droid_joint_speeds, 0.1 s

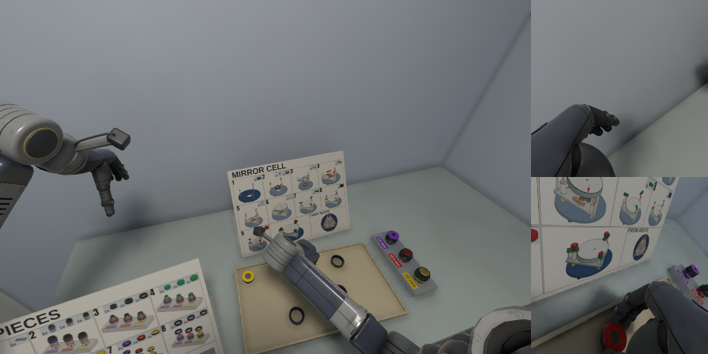R joints 35 23 -66 88 -16 -95 85, 484 -217 33, 0 0 -100, 53 -85 0, 29, tips 15 22 124, 24 66 126, 6 67 125, -9 40 59, -21 40 53. L joints 39 77 -52 92 51 -98 34, 568 211 364, 0 0 -100, -100 0 0, 96, tips 15 12 123, 21 -106 124, 4 -106 125, -13 -107 122, -28 -104 102. Torso joints 683. Base. Camera 118 -20 716, 75 -19 -63, -24 -97 0

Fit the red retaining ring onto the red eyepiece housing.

[0.24, 0.07, -0.03, 0.43, 0.08, -0.19, -0.44, 0.84, 0.000, 0.000, 0.000, 0.000, 0.000, 0.000, 0.000, 0.000, 0.000, 0.000, 0.000, 0.000, 0.000, 0.000, 0.000, 0.00, 0.00, 0.00, 0.00, 0.00, 0.00, 0.00, 0.00, 0.000, 0.000, 0.000, 0.000, 0.000, 0.000, 0.000, 0.000, 0.000, 0.000, 0.000, 0.000, 0.000, 0.000, 0.000, 0.000, 0.000, 0.000, 0.00]
